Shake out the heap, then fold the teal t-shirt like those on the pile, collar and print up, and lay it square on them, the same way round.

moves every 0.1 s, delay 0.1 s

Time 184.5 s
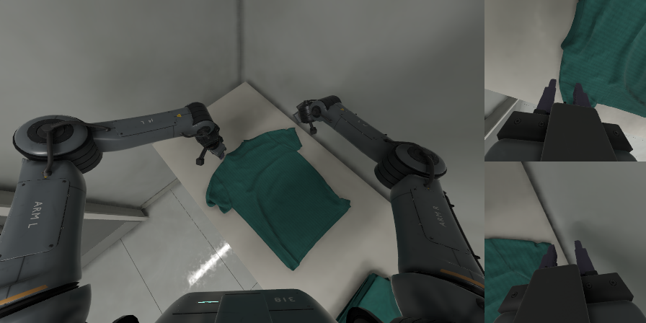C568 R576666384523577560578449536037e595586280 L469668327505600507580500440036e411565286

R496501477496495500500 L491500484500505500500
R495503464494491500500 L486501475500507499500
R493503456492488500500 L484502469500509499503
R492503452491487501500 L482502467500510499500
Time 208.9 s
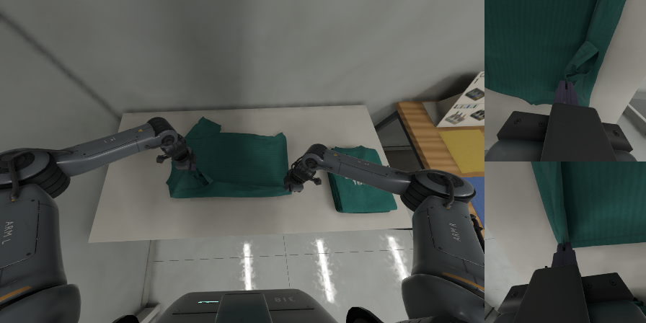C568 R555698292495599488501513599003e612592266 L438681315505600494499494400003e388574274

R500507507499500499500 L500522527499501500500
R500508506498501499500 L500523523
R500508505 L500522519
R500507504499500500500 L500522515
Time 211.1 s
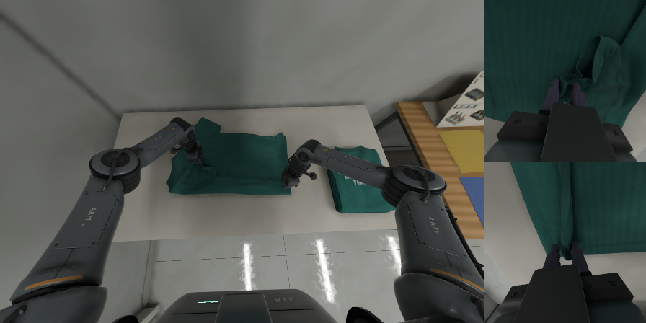C568 R555706299495598483503517599028e603596270 L438705334506599492498492400028e418592282

R499496504 L500496503
R501491503 L499491502
R501485503 L499485503
R500478503 L500478503
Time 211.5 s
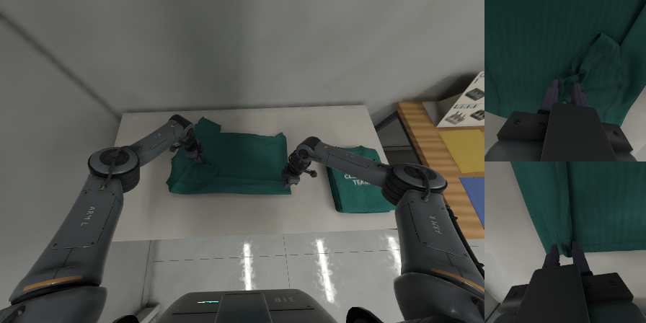C568 R555703300495598483503518598028e603595271 L438702335506599492498492400028e418591282

R499475502500500500503 L501475503500500500503
R500484501 L500484501
L500495500
hold
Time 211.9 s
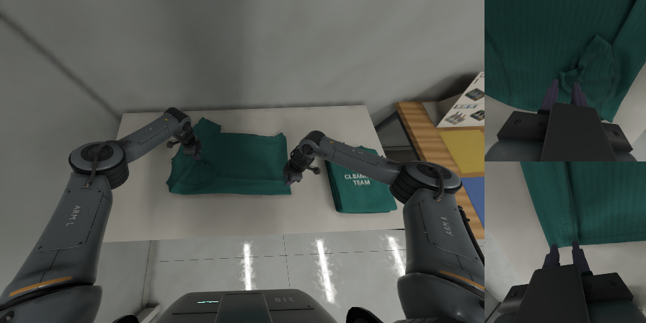C568 R555695301495598483503517598028e606591271 L438694337505600492498492400028e413585283

hold
hold
R500500500
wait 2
R496494507501499500500 L494494501
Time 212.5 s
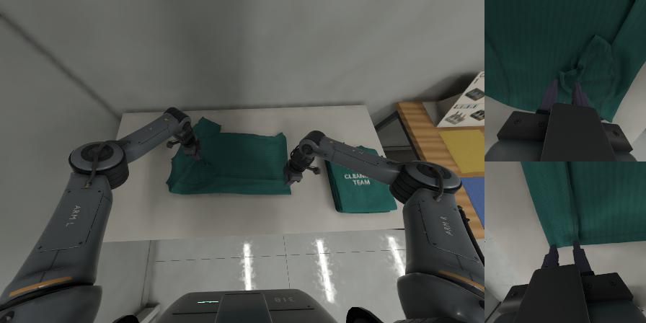C568 R555695301495598483503518598031e606591271 L438694336505599492498492400031e413585283

R492486514502498500503 L487487501500500500503e488487500
R486478523503497501500 L478478503501500500500
R483473528503496501505 L472473504502500500505
R482471529503495501500e484482517 L470471504
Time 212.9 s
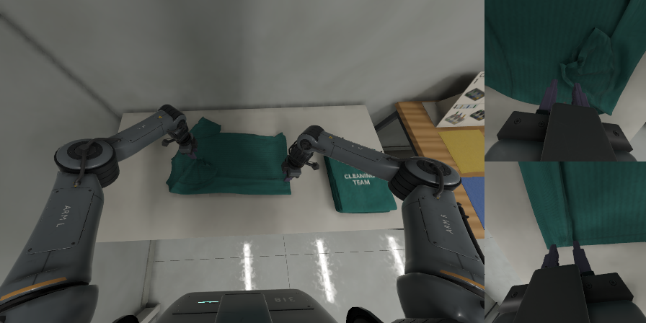C568 R551689307495599485500515599031e603589273 L433689337505600492498492400031e408581283

R482471530503495500503e482475518 L470471503501501500507
R483470531504496500500e481476517 L472471503502501500500
R482470530504496500500e481475515 L471471503502500500503
R482472528503496500500e478471515 L470472503501500500500
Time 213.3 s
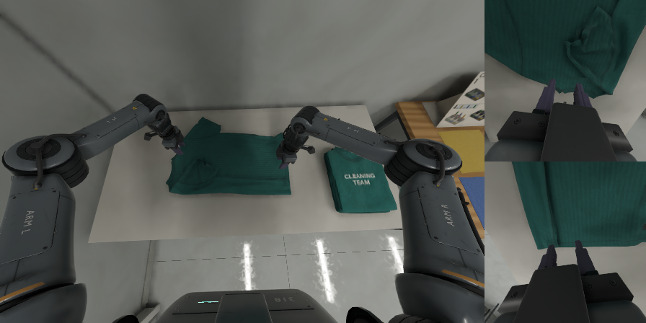C568 R544676320495599490493509599039e596579281 L420676339505600495497495400038e397572280

R482471530503496501505e477471514 L471471503501501500500
R483470531503496501500e476473512 L471471504
R483471529503496500500e474474510 L471472503501500500504
R484473527503496500500e475478508 L473474503502500500500
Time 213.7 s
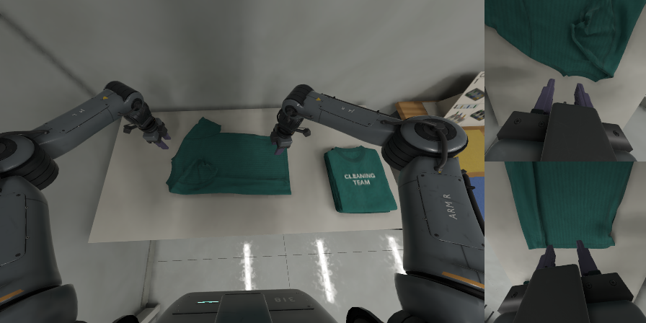C568 R536663333495600495487505599044e586567287 L407663340505600497496497400041e389564276

R486476524503496501500e481484507 L476477502
R490482518503497500500 L482482502
R493488512502498500503 L489488502501500500500
R496495506 L494495500
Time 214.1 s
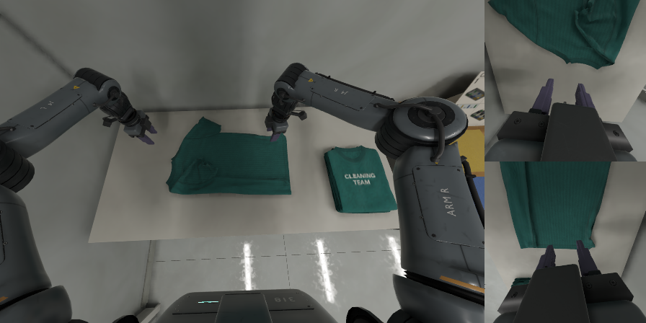C568 R530653344495600499481500598044e577559290 L397653342506600499496499400045e385559273

hold
hold
R501500500
hold
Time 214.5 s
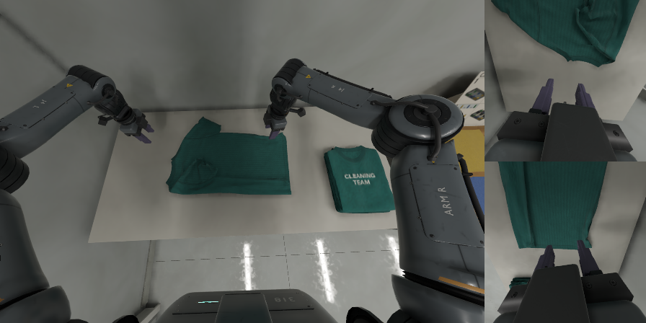C568 R529652345495600499480500598047e575559290 L395652342506600500496500400045e384558272

hold
B504500497
B516499487
B531498474
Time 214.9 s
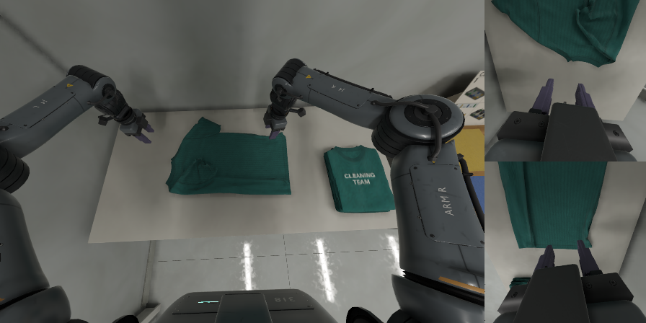C568 R529652345494600499481500598047e575559290 L395652341505600499496500400045e384558272

B545497463
B552497457
B553497456
B548497460
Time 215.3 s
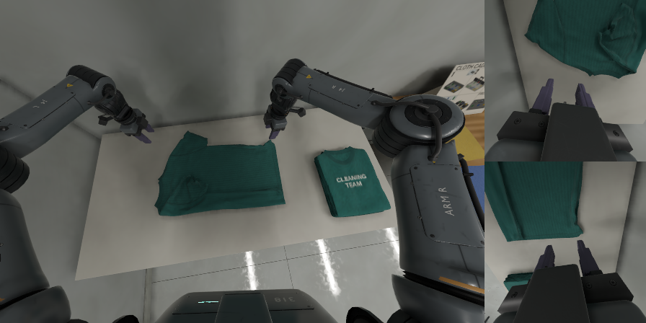C568 R529651345495600500481499598047e574559289 L395652342506600500496500400045e383558267

B536497469
B520498482
hold
hold
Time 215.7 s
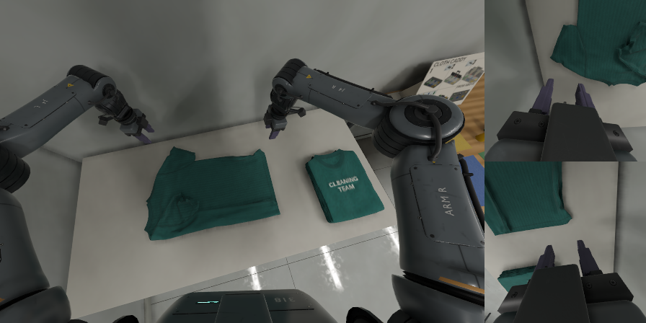C568 R529651346494600499481499598047e575559290 L395652342506600500496500400045e384558272

hold
hold
hold
hold
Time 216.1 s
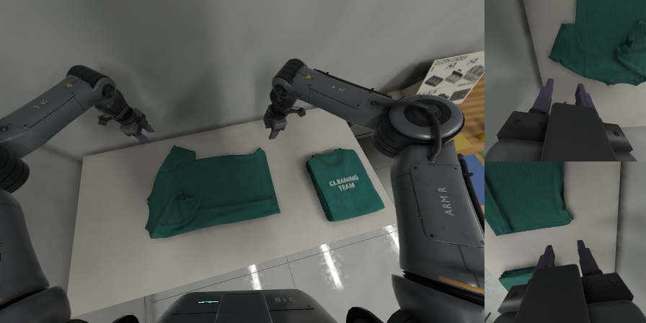C568 R529651345495600499481500598047e575559290 L395652342505600500496500400045e384558272

hold
R500501500 L500501500
R500506500e500506500 L500506500e500506500
R500513500e500513500 L500513500e500513500
R500520499e500520500 L500520499e499520499
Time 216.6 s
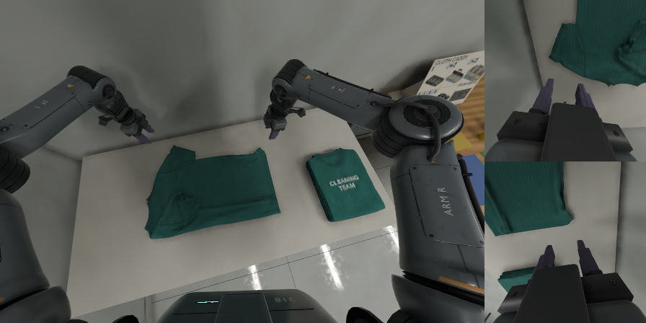C568 R529652345495600499481500598047e575558290 L395652342505600500496500400045e384558272

R500524500e500524500 L500524500e500524500
R500528500e499526500 L500528500e501526500
R500526500e499525500 L500527500e500525500
R500522500e500522500 L500522500e500522500
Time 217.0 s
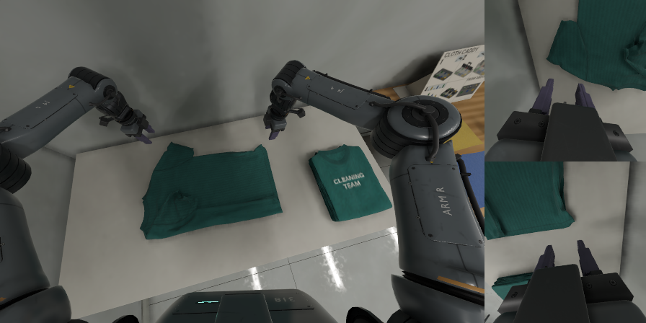C568 R529653345495600499481500598047e575558290 L395653342505600500496500400045e384558273

R500521500e500521500 L500521501e500521500
R500522500e501522500 L500521500e500521500
R500521500e500522500 L500521499e499522499
R500521500e500521500 L500521500e500522500
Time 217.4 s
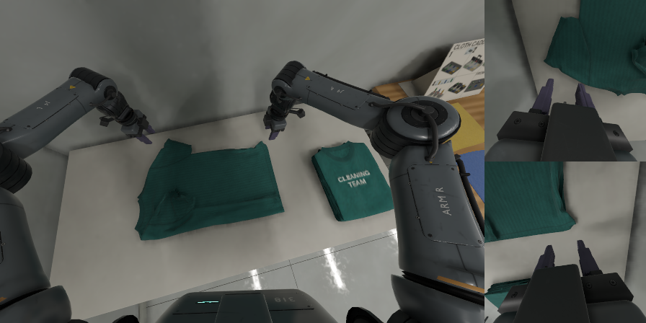C568 R529653345495600499481500598047e575559290 L395653342505600500496500400045e384558273

R500521500e500520500 L500521500e501520500
R500519500e500519500 L500519500e500518500
R500514500e501516500 L500514500e499516499
R500507500e501510500 L500507500e498510499
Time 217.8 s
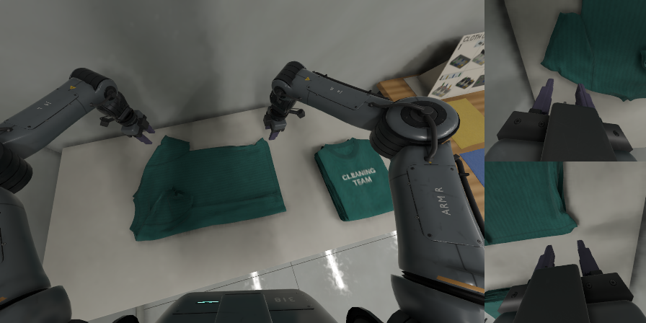C568 R529653345495600499481500598047e575559290 L395654342505600500496500400045e384558273

R500501500
L500499501
hold
hold
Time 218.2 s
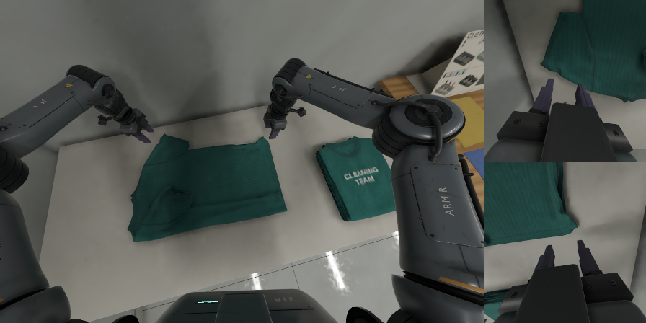C568 R529651345494600499481500598047e575559290 L395652342505600500496500400045e384558272

R499504501 L502504503500501500500
R497508502 L505507507500501500503
R495512503500500499500 L508512511500502501500
R494516504500500499503 L509516512500503501500
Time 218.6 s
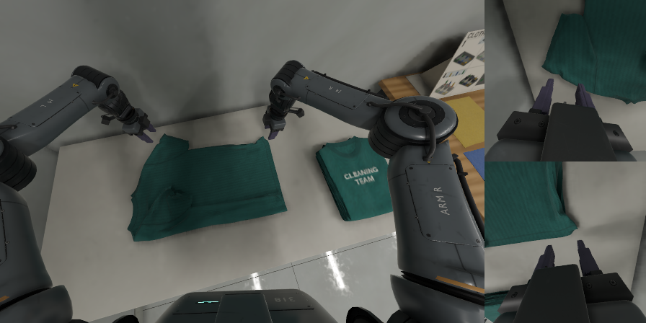C568 R528654346495600499481500598047e574560291 L396654344505600500495500400045e386559274

R493518504 L509518513500503501500
R493519504500500499500 L509518512500503501500
R494520504 L508519511501503501500
R494521503 L507521509501503501500
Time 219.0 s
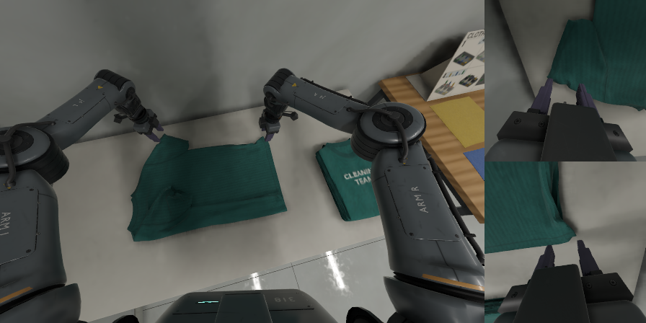C568 R525662348496600499480500598049e567565291 L401662349504600499490500400048e395564280

R495522502 L507522507
R496522502 L506522506
R498521502 L503521504
R499518501 L501518502500500500500
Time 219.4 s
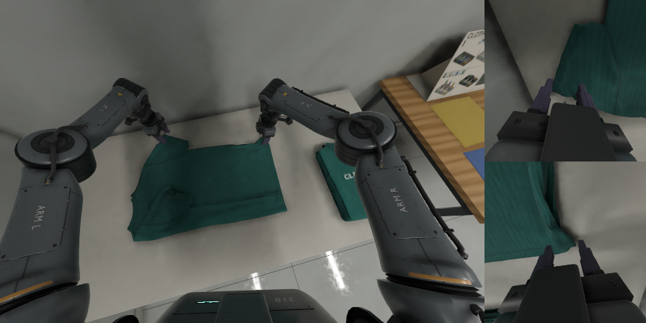C568 R523671349496600499481500598050e561571291 L403671352503600500488500401048e404571283

R499514500 L500514500
R500510500 L500510500
L500505501
hold
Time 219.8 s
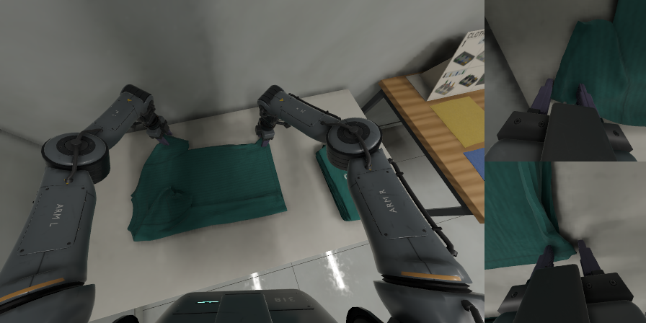C568 R523677349496600499481500598050e558576291 L403677352503600500488500401048e408577284

L500500500
R500500500
hold
hold
R500501500 L500501500
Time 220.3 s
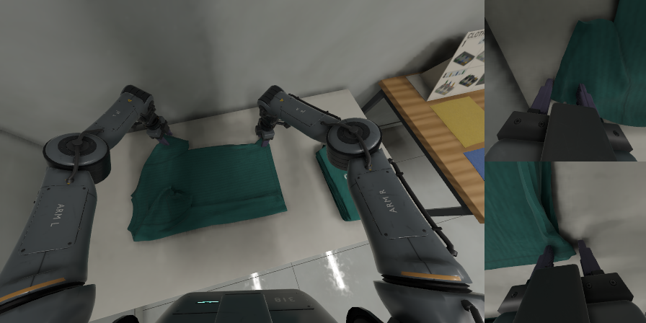C568 R523677349496600499481500598050e558576291 L403677352503600500488500401048e409577284

R500502500 L500502500
R500502500 L500503500
R500502500 L500503500
R500502500500500500488 L500503500500500500490
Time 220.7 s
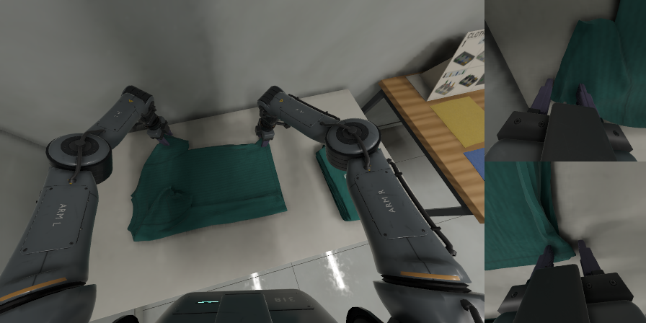C568 R523677349496600499481500598050e558576291 L403677352503600500488500401048e409578284

L500503499500500500490
L500503499500500500490
hold
L501502499500500500497
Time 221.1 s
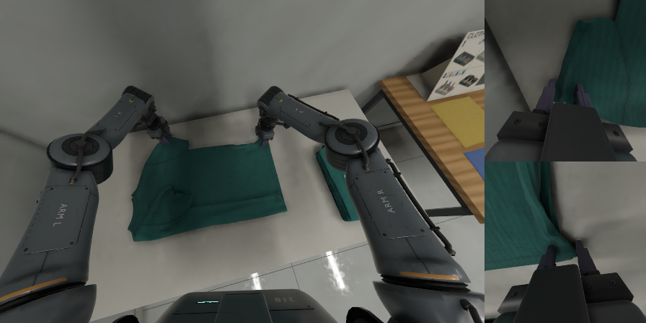C568 R523677349496600499481500598038e557576290 L403677353503600500488500401038e409578284

R500502499
hold
R500503499 L500503498
hold
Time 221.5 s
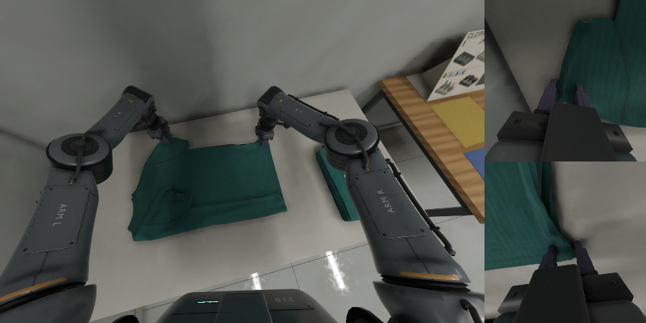C568 R523677349496600499481500598038e557576290 L403677352503600500488500401035e409578284

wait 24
R501504499
hold
R500503499
R500503499501500500500 L500504499
hold
L500503498
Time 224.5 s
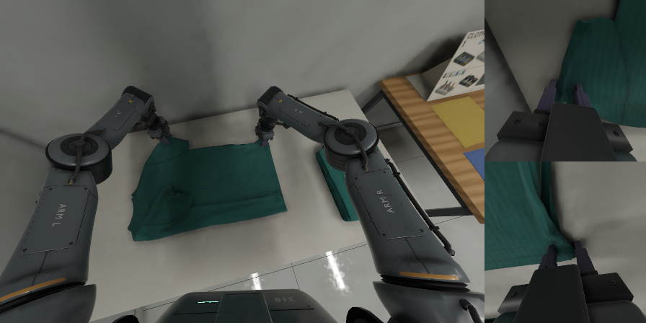C568 R523678349497600499481500598038e557576290 L403678353503600500488500401035e409578284

hold
hold
hold
R501502499
hold
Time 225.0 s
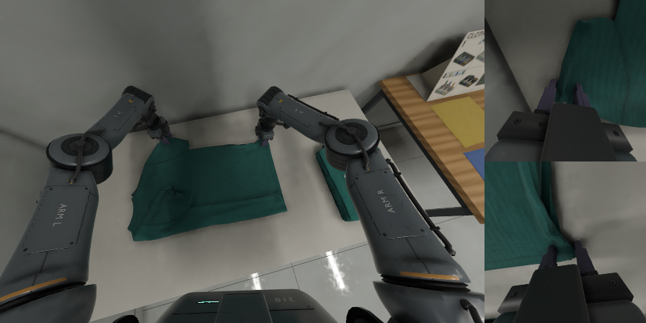C568 R523678349497600499481500598038e557576290 L403677353503600500488500401035e409578284

hold
R500503499 L500502498
hold
L500503498
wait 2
R501502499500500500490 L500503498499500500490
R501503499500500500490
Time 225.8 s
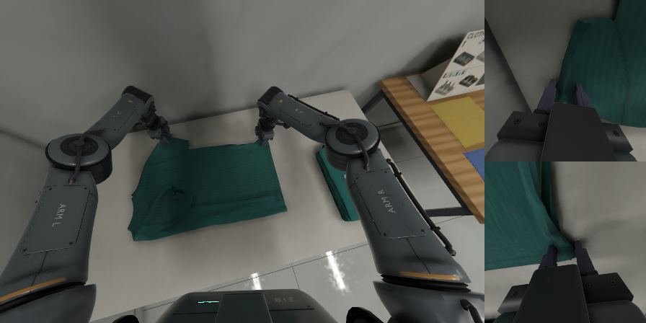C568 R523678349497600499481500598038e558576290 L403677352503600500488500401035e409578284

R501503500500500500490
L500503498500500499500
R500502499501500500497
L500503498500500500497
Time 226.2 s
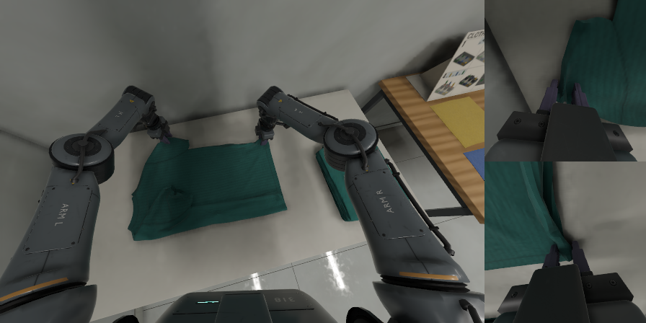C568 R523678349497600499481501598028e557576290 L403677353503600500488500401025e410578284

R500503499
hold
R500503499500500500490 L500503498500500500490
R501503499500500501490
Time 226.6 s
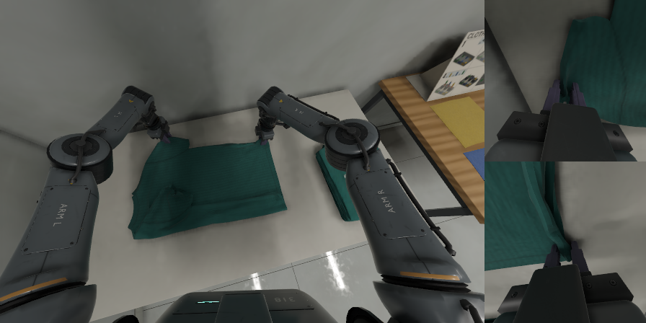C568 R523678349497600499481500598025e558576290 L403677353503600500488500401023e409578284

R501502499500500501497 L500503498500500500497
hold
R500503499
hold
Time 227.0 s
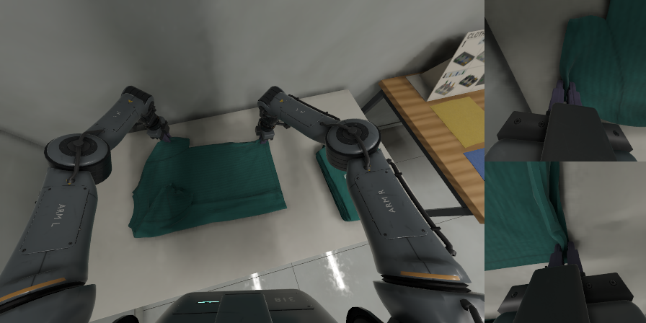C568 R523677349496600499481500598013e558576290 L403677353503600500488501401011e409578284

R500502499500500500494 L500503498499500499495
R500502499500500500494 L500503498499500499495
R501503499
hold
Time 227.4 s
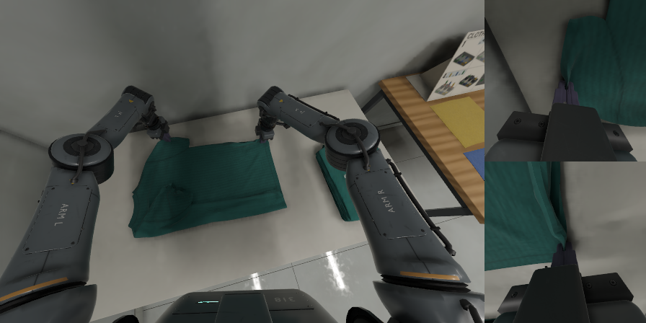C568 R523677349496600499481500598004e558576290 L403677353504600500488500401004e410578284

L500504498
hold
R501502499
L500503498
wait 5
L500504498
hold
L500503498
R501503498
hold
R501502499
hold
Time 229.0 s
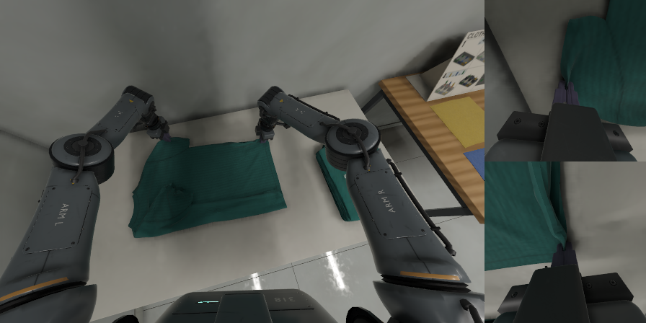C568 R523677349496600499481500598004e558576290 L403677352504600499488500401004e410578284

L500504498
hold
L500503498
R501503498
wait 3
R501502498
L500504498
hold
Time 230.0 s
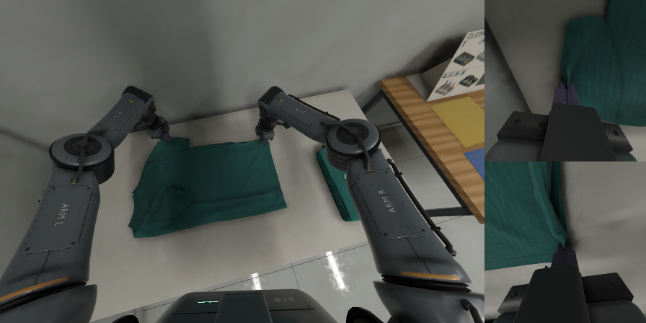C568 R523677349496600499481500598004e558576290 L403678353504600499488500401004e410578284

R500503499 L500503498
hold
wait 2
R501502498
hold
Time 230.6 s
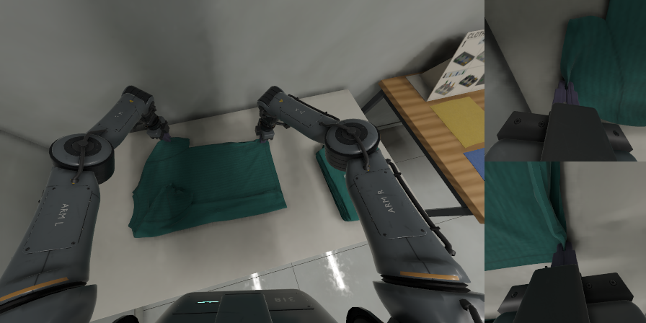C568 R523677349497600499481500598004e558576290 L403677353504600499488500401004e410578284

R501503499500500500495 L500504498
hold
L500503498
hold
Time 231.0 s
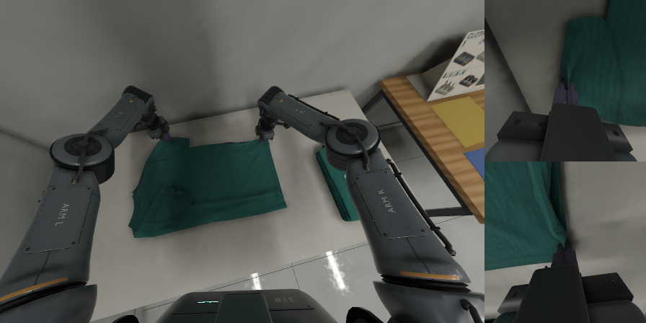C568 R523677349497600499481500598004e558576290 L403678353504600499488500401004e410578284

R500502498
R500502498
hold
hold
hold
hold
L500504498
hold
L500503498
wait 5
R501501499 L500501498
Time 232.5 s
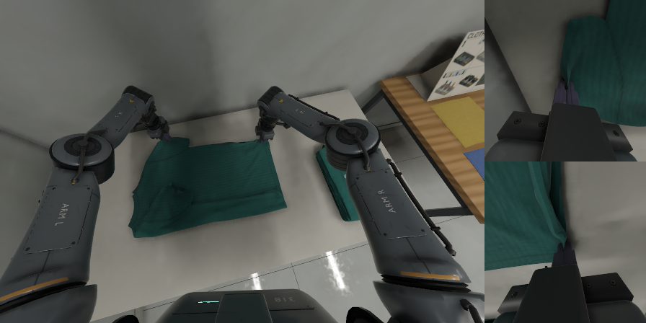C568 R523677349497600499481500598003e558576290 L403677353504600499488500401004e410578284

R502498499 L499498498
R502494499 L498493499
R501492500 L498489500
R501493501 L499491501
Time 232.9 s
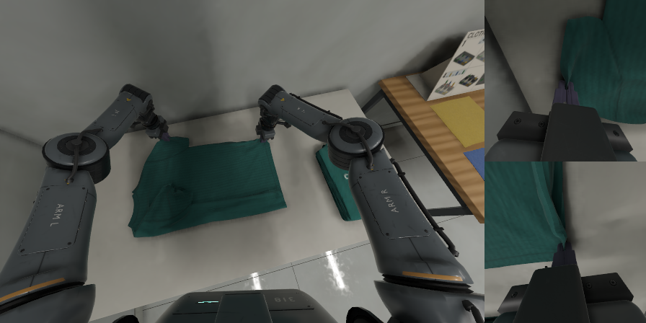C568 R524676349497600499481500598003e559575291 L403675352504600499488500401004e409577284

R501495501 L499495500
L500498499
L500499499
hold
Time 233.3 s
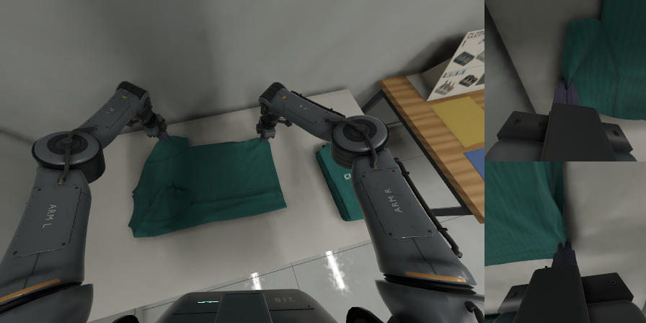C568 R524674349496600499481500598003e560574291 L402673352504600499488500401004e407575284

hold
hold
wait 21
R500498500 L500495500501499500500
R500496500501500500500 L500490500
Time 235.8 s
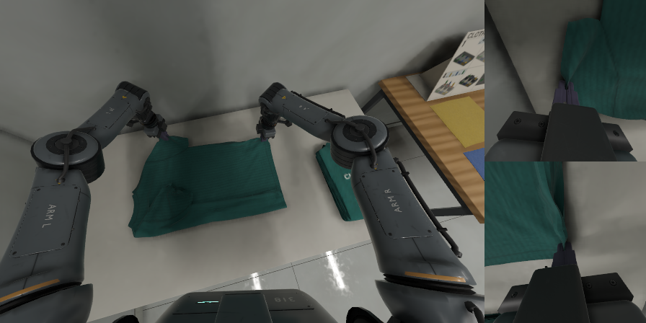C568 R524674349497600499481500598003e560574291 L402673352504600499488500401004e406575284

R500494500 L499487499500498500500
R500494499501499500500 L501486498500497500500
R501493499 L502483496501497500500
R501492498501500501500 L501482493501497500500
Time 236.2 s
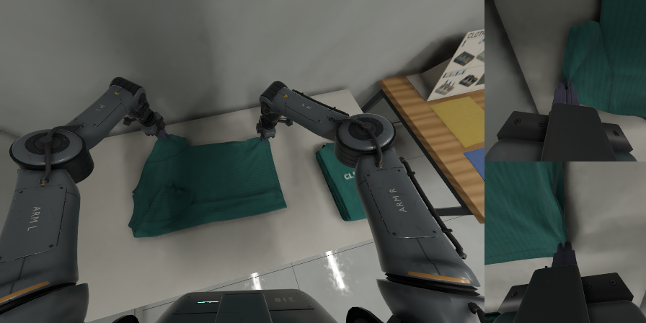C568 R524672349497600501480499598003e562572291 L403668352504600500491501400004e401571282

R500491496 L501480491501497500500
R501491495502500500500 L503480488501497500500
R501492495502500500500 L503479484501496500500
R501492493 L504479480501496500500
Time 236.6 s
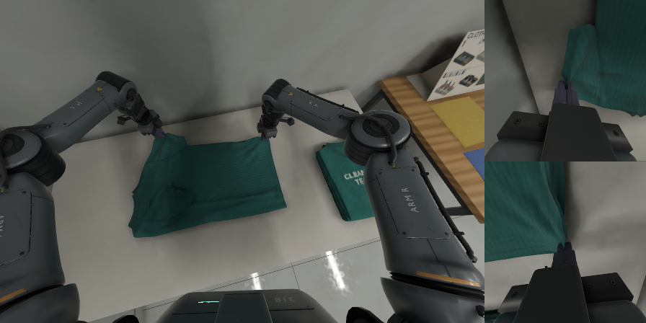C568 R525668347496600503480497598003e568570291 L403660348503600502496503400004e391564277

R502491491501500501500 L505480477501496500500
R503492490502500501500 L505481474501495500500
R503493489502500500500 L506482470501495499500
R502493487502500500500 L507483467500495499500e479483478
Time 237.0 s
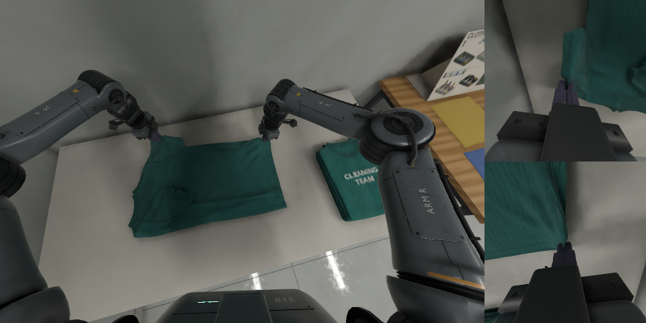C568 R525665344495600505480494598003e575567290 L405651338503600505503505400004e379560269

R502494486502500501500 L507486463500495500500e480483477
R504495486 L509490461501496500500e480492475
R504497484501500500500 L509494458501496500500
R503498483502500500500 L509495457501495500500
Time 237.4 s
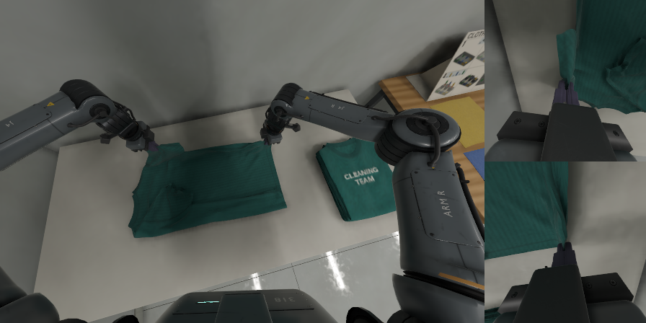C568 R527661338495600508481491598003e583565288 L408644322503600507510506401004e369554258

R503500484502500501500e514497496 L509498457501495499500
R504502484502500501500 L509503457501495499500
R503503485 L509507458500495500500
R503505484502500500500 L509509460500495500500
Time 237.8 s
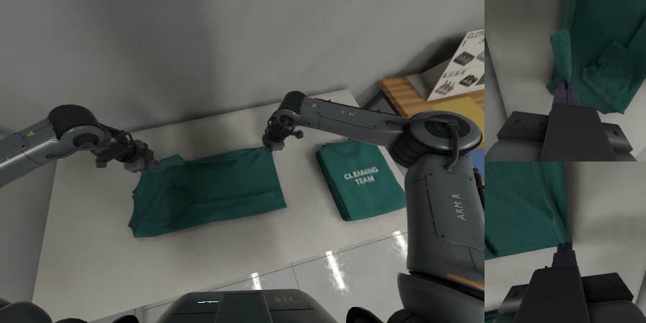C568 R528662331494599511481488597003e589565286 L412644303503600509517509402004e361555246

R503505486 L507511464501495500500
R503506487502500501500 L507515465501495500500
R503507488502500501500 L507517468501496500500
R503507489502500500500 L506518472501496499500
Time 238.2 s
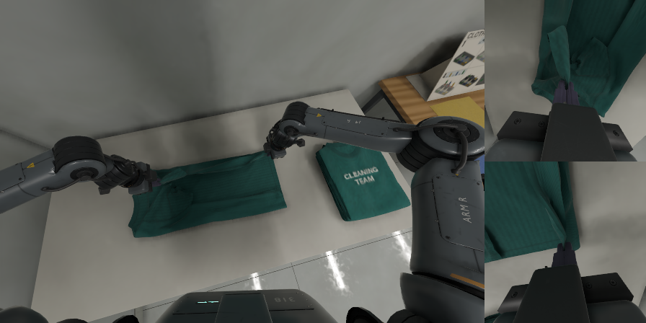C568 R529664324493599514481485597003e594567284 L415649286501599511525510404004e357559239

R502508491502500500500 L504519477501496499500
R501509493 L504520480501496500500
R501509494501499501500 L504520483501496500500
R502508496502499501500 L503519487501496500500
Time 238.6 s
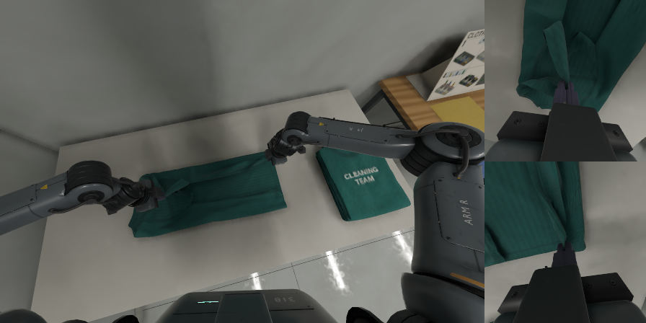C568 R530667320493598516481483597003e597569283 L417657275501599513531512406004e356563235

R501508496502500500500 L501519490501497500500
R500508497 L501518493501497500500
R500507499501500500500 L500516495500497500500
R501506500 L501515497500497500500
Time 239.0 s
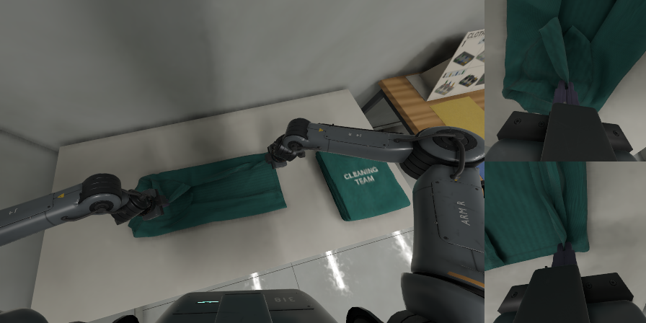C568 R530671318493598518481481596003e598571282 L418665271500599514536513408004e356567234

R501505500501500501500 L501513499501498500500
R500504500501500501500 L500510499501499500500
R500503499 L500505499
L500502500500499500500
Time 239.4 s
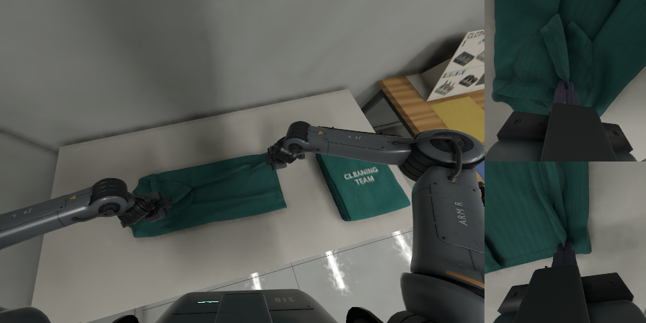C568 R530673318492598519481479596003e598573281 L418671270500599515539514409004e356569235

hold
hold
hold
hold
hold
